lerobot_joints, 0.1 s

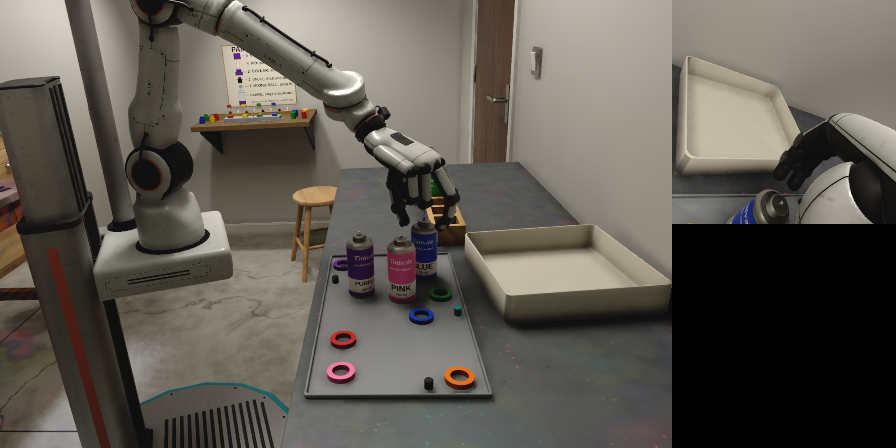R joints 28 6 119 -58 25 62, 560 -317 133, 8 -10 -99, 60 -79 12, 65, tips 22 23 177, 34 110 178, 8 110 178, -14 57 94, -30 55 85. Torso joints 481. Base. Camera 142 -1244 517, 23 90 -36, 96 -27 -6
{"j1.pos": 27.6, "j2.pos": 5.6, "j3.pos": 119.3, "j4.pos": -58.2, "j5.pos": 25.2, "j6.pos": 61.9, "grip.pos": 48, "thumb_x.pos": 21.5, "thumb_y.pos": 23.2, "thumb_z.pos": 176.7, "index_x.pos": 34.1, "index_y.pos": 109.5, "index_z.pos": 178.1, "middle_x.pos": 8.5, "middle_y.pos": 109.9, "middle_z.pos": 178.3, "ring_x.pos": -13.8, "ring_y.pos": 57.0, "ring_z.pos": 94.1, "little_x.pos": -29.9, "little_y.pos": 55.3, "little_z.pos": 84.6, "t1.pos": 480.6, "forward.pos": 0.0, "left.pos": 0.0, "turn_left.pos": 0.0}

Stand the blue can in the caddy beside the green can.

{"j1.pos": 27.6, "j2.pos": 7.6, "j3.pos": 120.7, "j4.pos": -65.1, "j5.pos": 23.0, "j6.pos": 70.6, "grip.pos": 48, "thumb_x.pos": 21.1, "thumb_y.pos": 22.8, "thumb_z.pos": 176.7, "index_x.pos": 34.1, "index_y.pos": 109.6, "index_z.pos": 178.1, "middle_x.pos": 8.4, "middle_y.pos": 109.1, "middle_z.pos": 178.3, "ring_x.pos": -13.9, "ring_y.pos": 57.3, "ring_z.pos": 93.5, "little_x.pos": -30.5, "little_y.pos": 56.1, "little_z.pos": 84.1, "t1.pos": 480.6, "forward.pos": 0.0, "left.pos": -0.2, "turn_left.pos": 0.0}
